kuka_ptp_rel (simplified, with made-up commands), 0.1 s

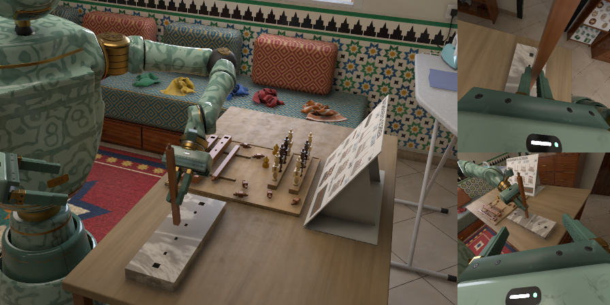R joints 89 76 -83 131 -68 26 -42, 461 -157 263, 36 88 -33, 93 -38 0, 110. L joints 91 59 -96 118 -102 35 -18, 507 100 140, 32 -68 -66, -91 -42 0, 13. Torso joints 281. Base. Camera 1219 -505 752, -60 66 -46, 72 69 6

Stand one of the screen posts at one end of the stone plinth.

R: PTP_REL {A1 -0.02, A2 0.02, A3 0.01, A4 0.01, A5 0.04, A6 -0.01, A7 -0.06}
L: PTP_REL {A1 -1.82, A2 -3.75, A3 1.09, A4 -2.90, A5 -1.55, A6 -2.37, A7 2.25}
L: GRIP(0.0)
